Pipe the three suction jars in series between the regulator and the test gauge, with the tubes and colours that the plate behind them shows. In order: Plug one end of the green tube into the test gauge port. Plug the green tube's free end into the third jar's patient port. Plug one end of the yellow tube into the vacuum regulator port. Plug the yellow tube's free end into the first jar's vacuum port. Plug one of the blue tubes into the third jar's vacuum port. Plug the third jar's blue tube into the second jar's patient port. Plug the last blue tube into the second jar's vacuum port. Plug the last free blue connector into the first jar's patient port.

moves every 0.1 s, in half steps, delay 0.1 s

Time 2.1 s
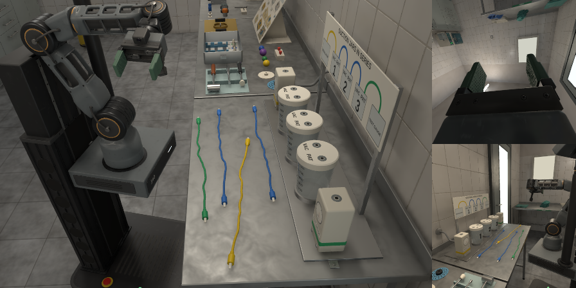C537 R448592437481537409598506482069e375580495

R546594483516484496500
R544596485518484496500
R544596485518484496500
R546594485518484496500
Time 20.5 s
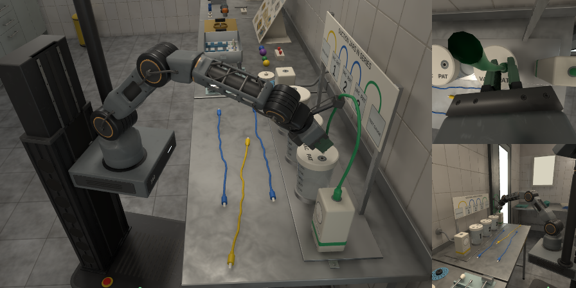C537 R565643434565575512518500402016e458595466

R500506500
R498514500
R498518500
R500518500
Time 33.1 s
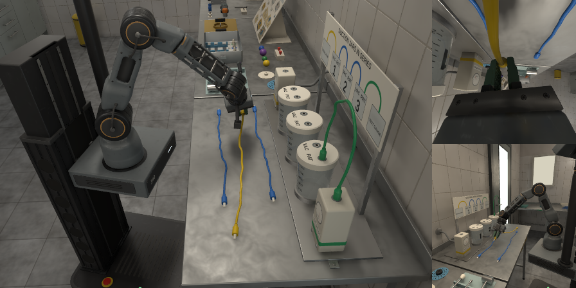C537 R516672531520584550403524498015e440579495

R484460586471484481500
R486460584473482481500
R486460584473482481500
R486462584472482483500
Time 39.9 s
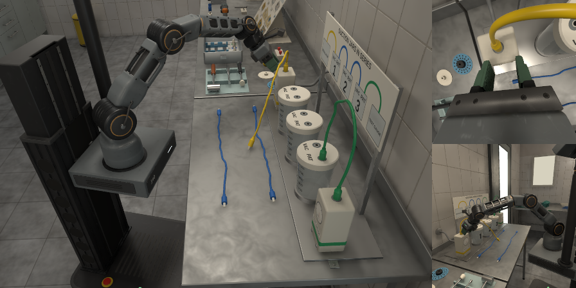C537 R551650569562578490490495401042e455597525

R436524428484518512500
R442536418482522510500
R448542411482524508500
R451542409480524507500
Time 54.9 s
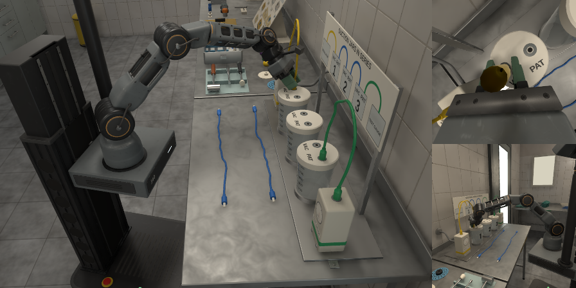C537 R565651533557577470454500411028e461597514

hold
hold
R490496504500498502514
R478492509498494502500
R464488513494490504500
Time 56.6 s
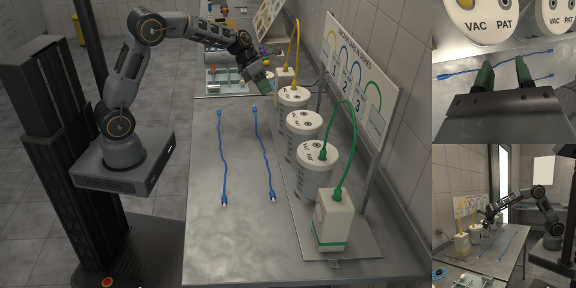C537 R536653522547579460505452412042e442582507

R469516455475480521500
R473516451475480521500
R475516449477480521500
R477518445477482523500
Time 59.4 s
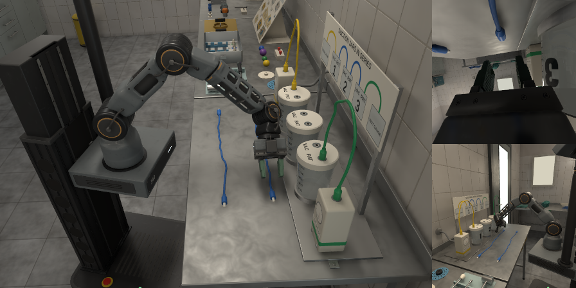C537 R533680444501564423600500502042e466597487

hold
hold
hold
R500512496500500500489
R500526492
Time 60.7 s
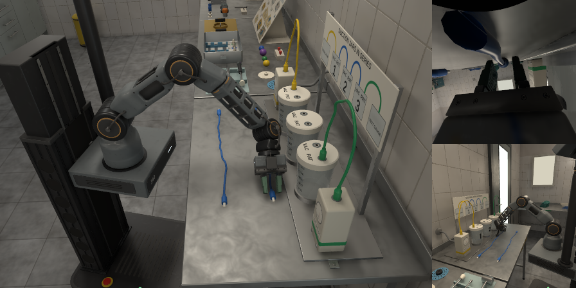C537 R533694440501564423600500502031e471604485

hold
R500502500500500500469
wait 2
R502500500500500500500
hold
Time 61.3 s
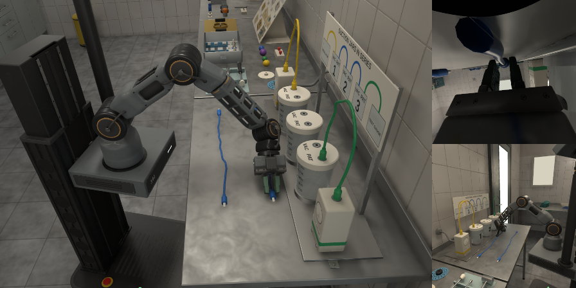C537 R533694440501564423600500501018e472604485

hold
hold
hold
R496490498502502498500
R492476498506502496500
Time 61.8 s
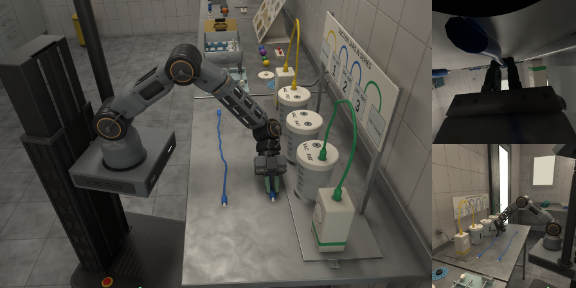C537 R533694440501564423600500502015e472604485

R482458492512502492500
R472446485518504490500
R461436473524508487500
R453434463528510483500
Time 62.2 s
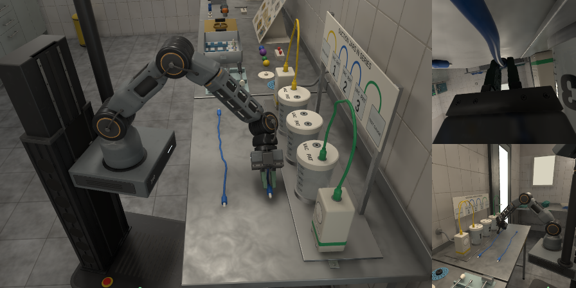C537 R529686438503570429600495499015e465596483

R447436453531512481500
R447442447531512481500
R448444445531512481500
R446444442531514481500
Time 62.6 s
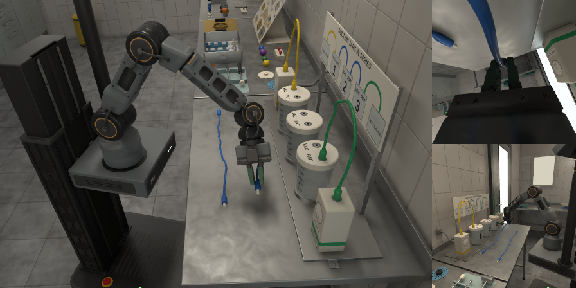C537 R517671428510584447597480487015e444582477

R446444442529516481500
R450444443529516481500
R455442447529516481500
R465438451528516483500
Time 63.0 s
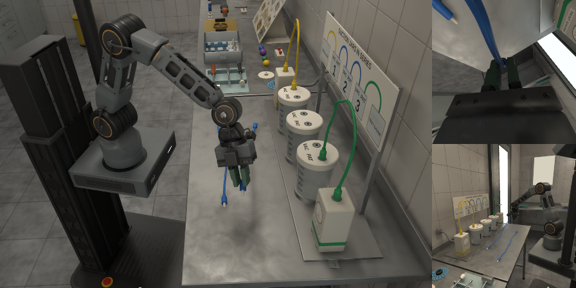C537 R506659416519592464591470471015e431577475

R485436466528518483500
R506440484528518483500
R532450509528520483500
R555462530528520483500
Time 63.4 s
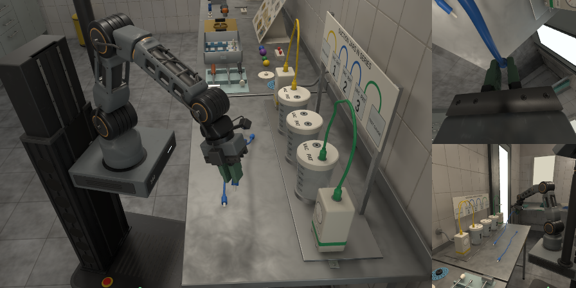C537 R504646410528594481582466453015e429577473

R571474546528520483500
R577486554528520483500
R578494558528522483500
R580500562528522485500
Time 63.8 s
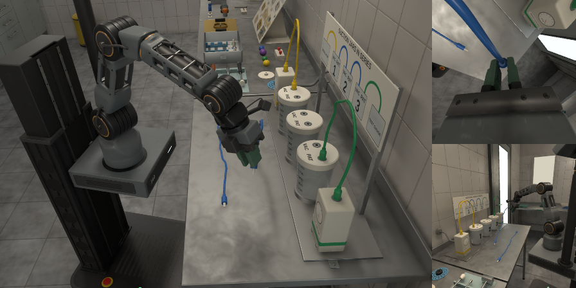C537 R517641418537593493570468437015e433578472

R580500562526522485500
R580500560526524485500
R580502560528524485500
R580504560528524485500
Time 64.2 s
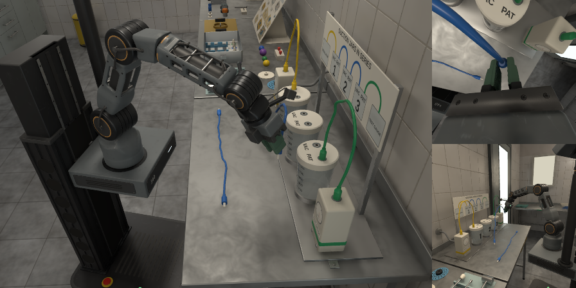C537 R534641431547588504555475420015e440581472

R580504556528524487500
R579504552526524487500
R573508544524522489500
R563510536520518491500
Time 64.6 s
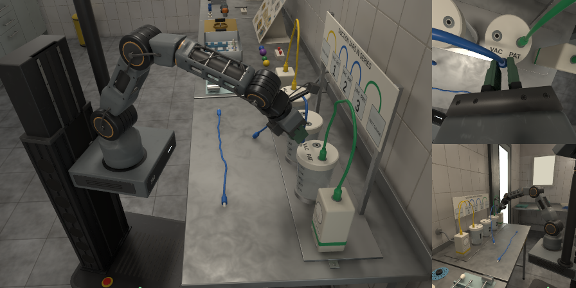C537 R552642443557582512537488408015e448585472

R545510523516512492500
R530506513510508494500
R514502506
R506500502502502500500
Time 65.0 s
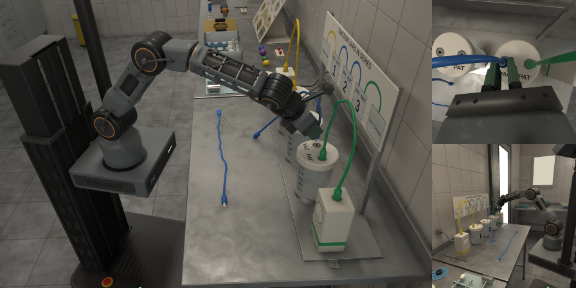C537 R563643448563576516527497404015e455590472

R500500500
hold
hold
R500506500
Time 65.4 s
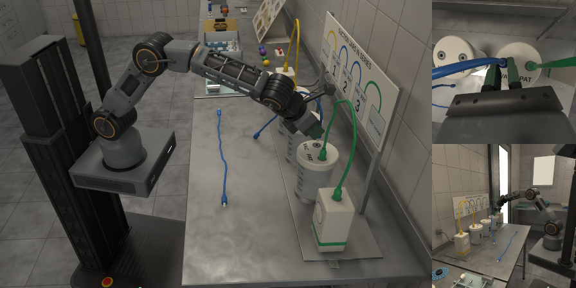C537 R563643448563576516526498404015e455590472

R500514500
R502520502
R500518502
R500520500
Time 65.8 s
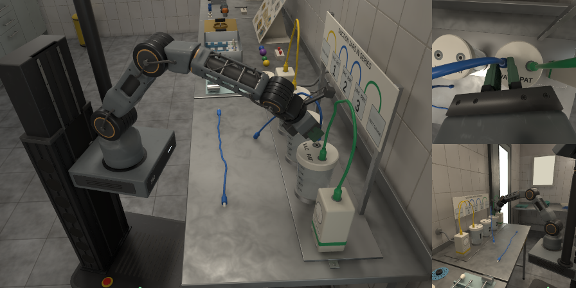C537 R563646448563576516526498404015e455590472

R500520498
R500514500
hold
hold
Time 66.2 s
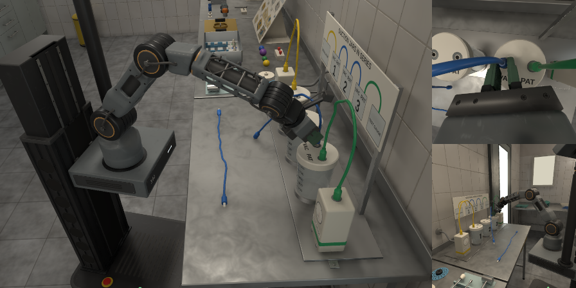C537 R563649449563576516526498404015e456590472

R500520500
R498532500498502504500
R498538500500512506500
R498540500500522508500
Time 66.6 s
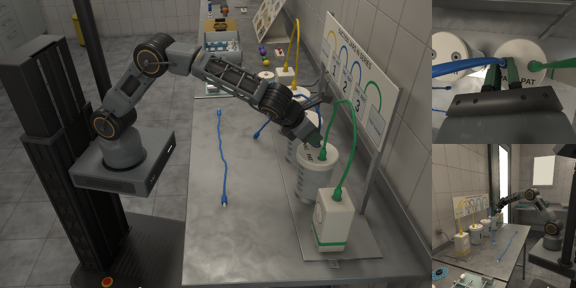C537 R563650449564575515526497403015e456590472

R500544502500530510500
R500548502500534512500
R500548502502534512500
R500550502504526512500
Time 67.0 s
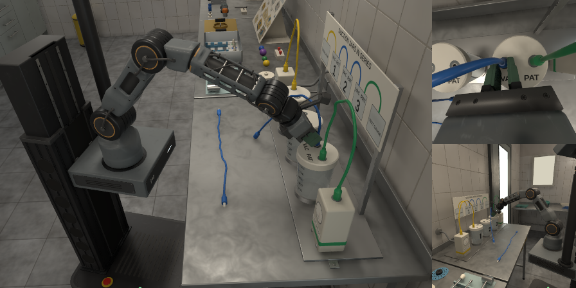C537 R563650449566575501506497400016e454589475

R498550500502502514500
R498552498502476514500
R498554498502464514500
R498550498500464512500
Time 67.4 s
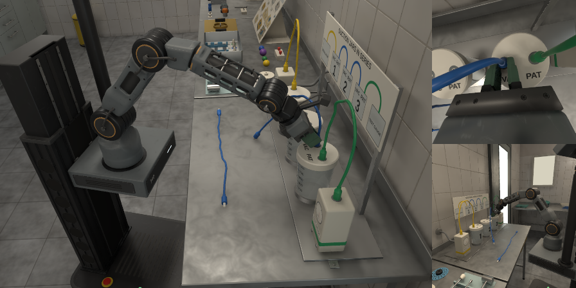C537 R563652449565576502506498400016e455590474

R498534498498476508500
R498518498498488504500
R498506498498494502500
R500498498
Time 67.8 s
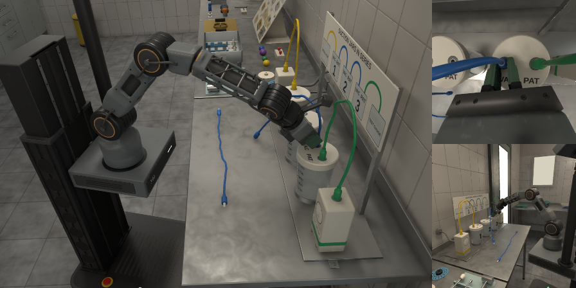C537 R563652449564576511518498402015e456590473

R500496498498498500500
R500494498498498500513
hold
R498494498498500498500
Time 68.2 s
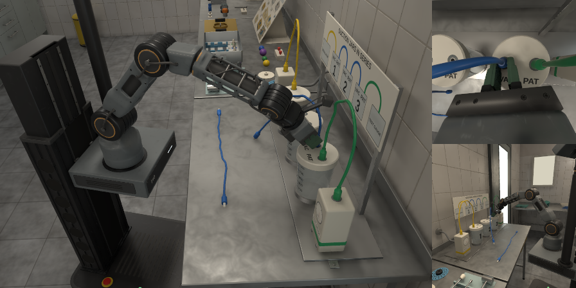C537 R563652449563577512520499402015e456590472

hold
R498496500
hold
hold
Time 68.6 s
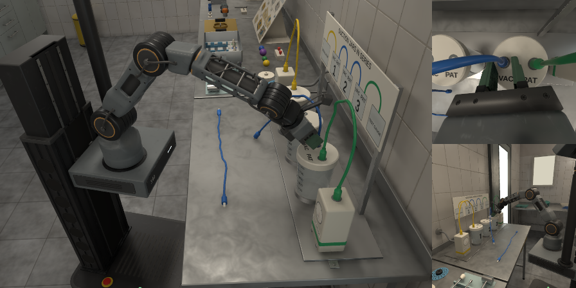C537 R563651448564576511520498402028e455590473

hold
R488498498500500500514
R476494495502502502500
R458488501504502502500
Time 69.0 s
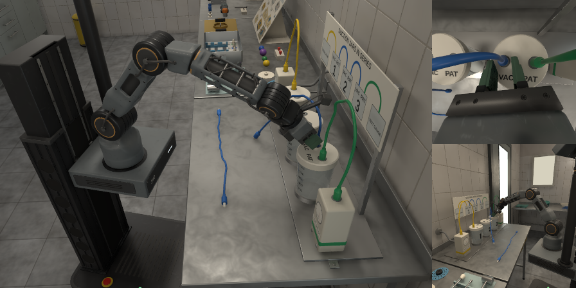C537 R561651448564576511520498402028e455589473

R444490512508500504500
R435492532510494504500
R435500552514490506500
R440510574516484506500
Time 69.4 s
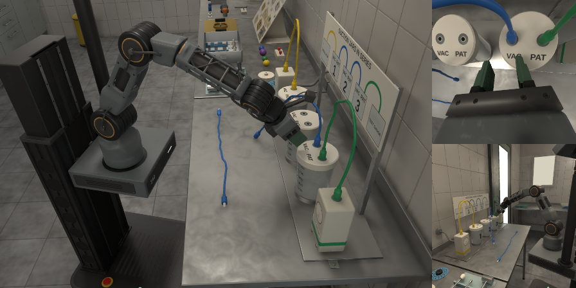C537 R547649455561577518522506403042e444582476

R449518591518480504500
R455524597520478505500
R457528597520478507500
R455534597522478507500
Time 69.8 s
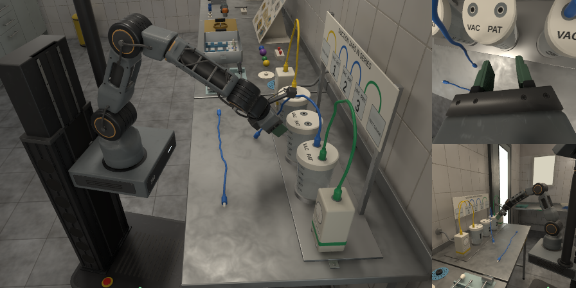C537 R539653472555576535534518408042e439579479

R453540593522478509500
R452550585520480511500
R452556579516484514500
R454566567511486518500
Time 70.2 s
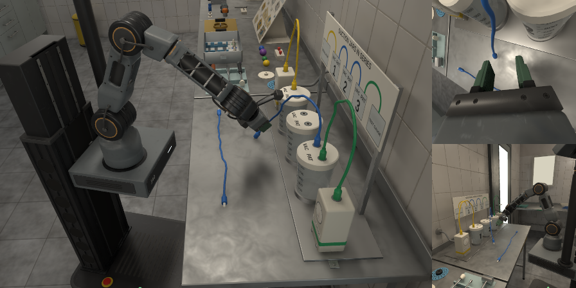C537 R529662491544572553545533417042e439579482

R456574557509488520500
R463572545507490520500
R471564531504492518500
R482550517502496514500
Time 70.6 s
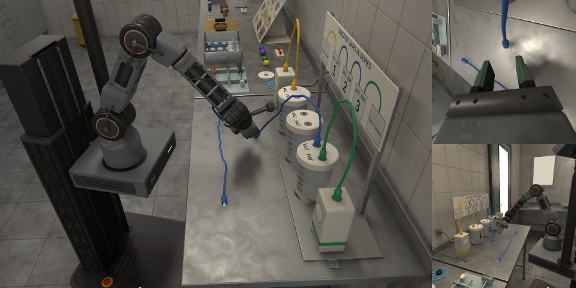C537 R520677503529574561546545423042e445581484

R492534508502498508500
R496516502
R500504500500500502500
R500500500
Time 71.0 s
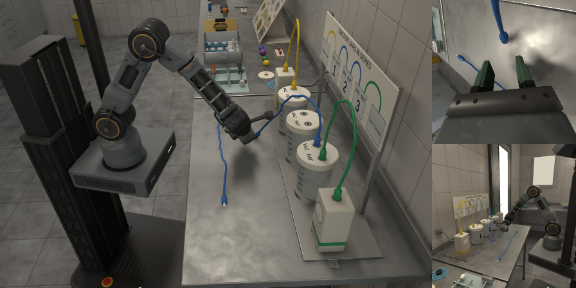C537 R519683504524575562545548424042e450584483

hold
R502500502500500500489
R508506510500504500500
R515514520498510498500
R527522531498514498500
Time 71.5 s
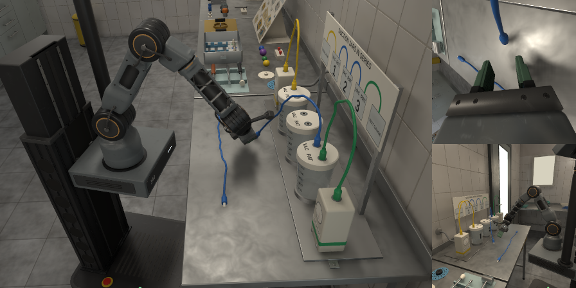C537 R520684506526575561543548423034e451585485

R533524535498516498500
R533524529498514498500
R527520521
R522514513
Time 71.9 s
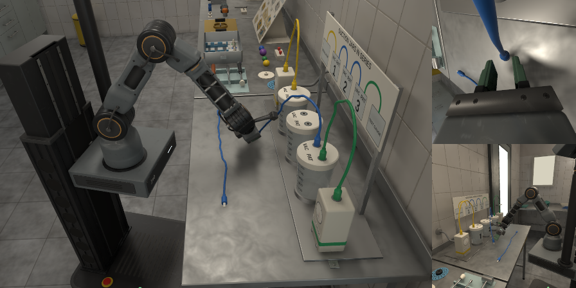C537 R526688512532576557536546419031e455587487

R514510508
R506504504
hold
hold
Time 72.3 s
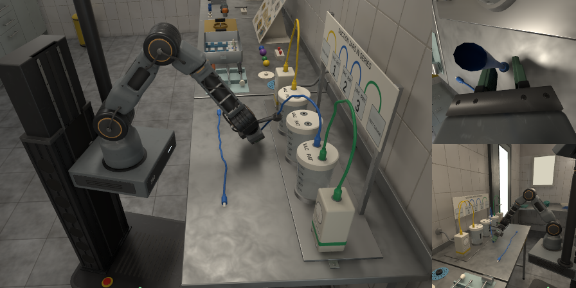C537 R529691514533576557536546419031e458589488

hold
R500500500500502500500
R500500500500502500469
hold
hold
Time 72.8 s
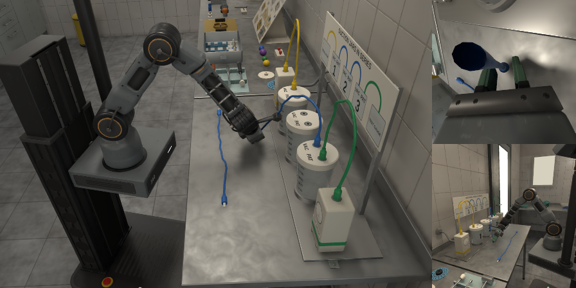C537 R529691514533575557535546418031e458589488

hold
hold
hold
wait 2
R500486500500500496500
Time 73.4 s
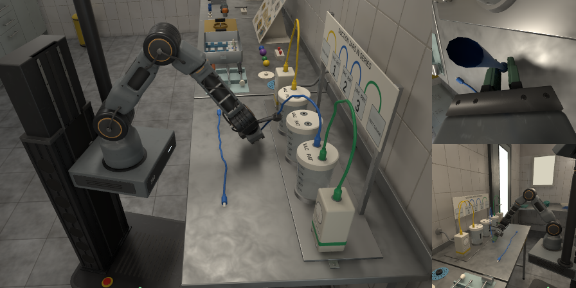C537 R529691514533575557535546418016e458589488

R502470498500500494500
R506450490500502490500
R511432480500504486500
R517416468498506482500
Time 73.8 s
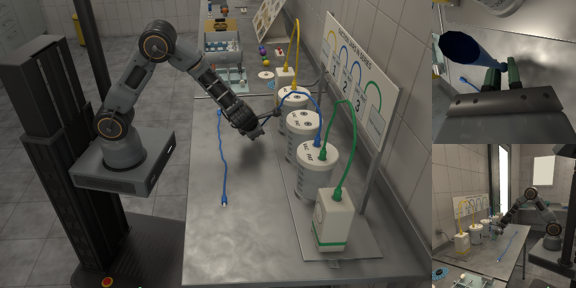C537 R530683512538573556537544418016e451585488

R523406457497508480500
R528404445493508480500
R530410439489508480500
R534414435485508482500
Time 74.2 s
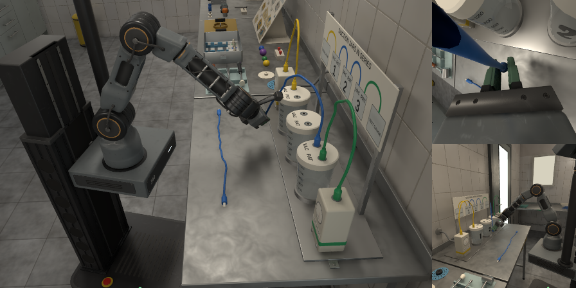C537 R534666504550570552538536415016e443580486

R538418431482508486500
R544424427480508487500
R552436429478508489500
R564456436478506491500
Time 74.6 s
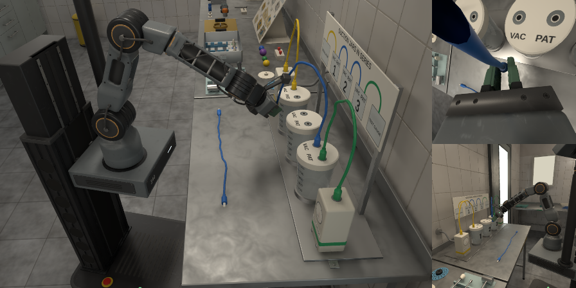C537 R542648489560569540536521409016e437578485

R574474444480504493500
R575494462482502496500
R569506478484502498500
R552510493488500500500
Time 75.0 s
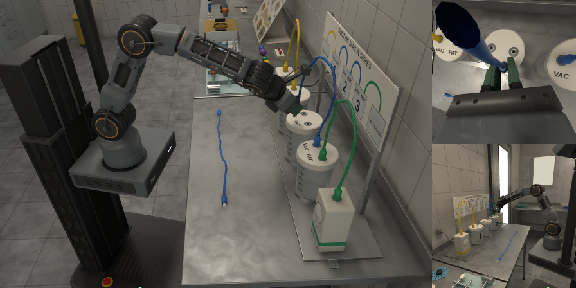C537 R558642477564572526534504406016e448584482

R536510501492498500500
hold
R504502502
hold
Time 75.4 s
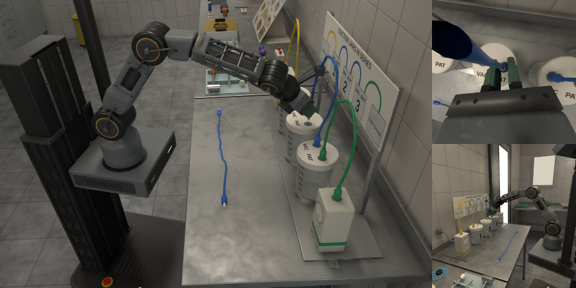C537 R564644476564574523535499406016e453586481

hold
hold
R500506500
R500514502
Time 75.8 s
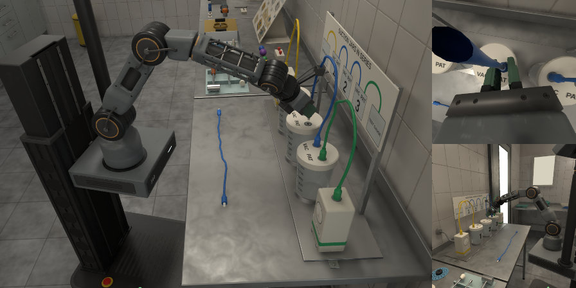C537 R564644476564573523535499406016e453586481

R500518502
R498518500
R498518500
R500518500
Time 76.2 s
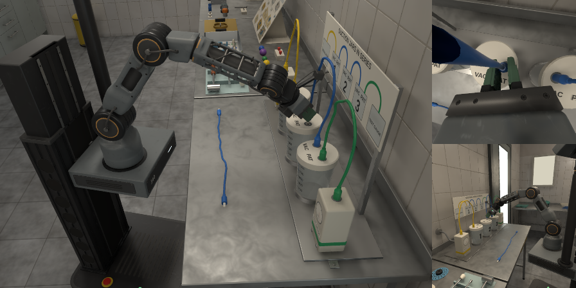C537 R564647477564573523535499406016e453587481

R500514500
hold
hold
R500518500500500504500
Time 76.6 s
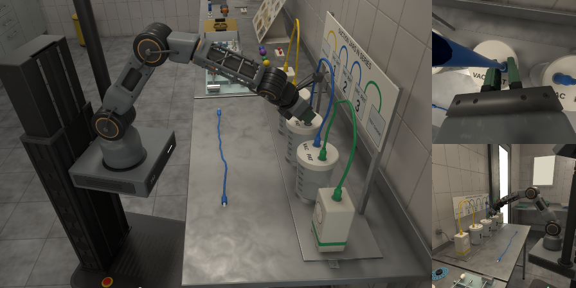C537 R564649476565573523535499406016e454587481

R498530500500502506500
R498536500500512506500
R498538500498522508500
R498542500498530510500
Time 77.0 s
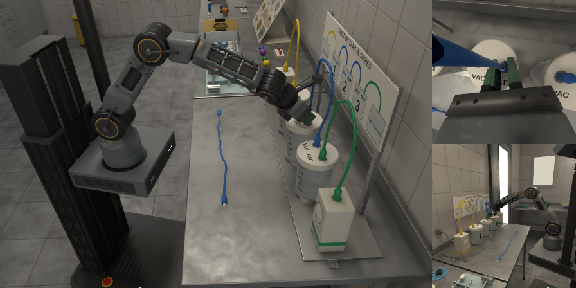C537 R564650476566573519529499404016e454587482

R498546502500536510500
R498548502502538510500
R498548502502536510500
R498546502502536512500
